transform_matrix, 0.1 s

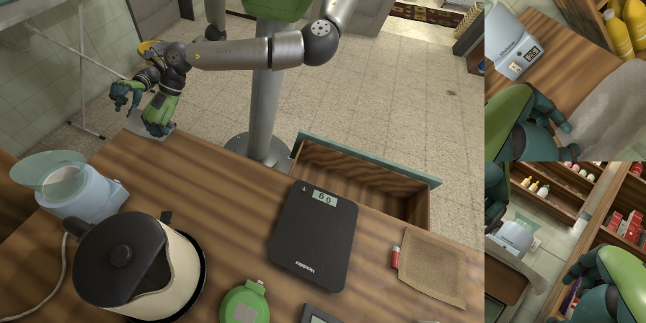R 526 -365 860, 91 12 -40, 40 2 92, 28, tips 15 17 124, 15 77 125, 7 44 74, -10 40 66, -22 39 60. L 567 -193 876, -1 -5 -100, -95 30 0, 5, tips 15 -32 124, 15 -61 125, 6 -43 74, -10 -40 66, -21 -39 60. Camera 911 172 1388, -53 -16 -83, -33 94 2
right matrix: -0.123 0.399 0.909 0.526 0.992 0.024 0.124 -0.365 0.028 0.917 -0.399 0.860; gripper: 0.028; thumb: 0.015 0.017 0.124; index: 0.015 0.077 0.125; middle: 0.007 0.044 0.074; ring: -0.010 0.040 0.066; little: -0.022 0.039 0.060
left matrix: -0.299 -0.954 -0.014 0.567 -0.953 0.299 -0.046 -0.193 0.048 0.000 -0.999 0.876; gripper: 0.005; thumb: 0.015 -0.032 0.124; index: 0.015 -0.061 0.125; middle: 0.006 -0.043 0.074; ring: -0.010 -0.040 0.066; little: -0.021 -0.039 0.060

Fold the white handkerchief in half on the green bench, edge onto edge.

right thumb: 0.015 0.018 0.124; little: -0.021 0.039 0.060
left matrix: -0.299 -0.954 -0.017 0.563 -0.953 0.299 -0.044 -0.192 0.047 0.003 -0.999 0.874; thumb: 0.016 -0.032 0.124
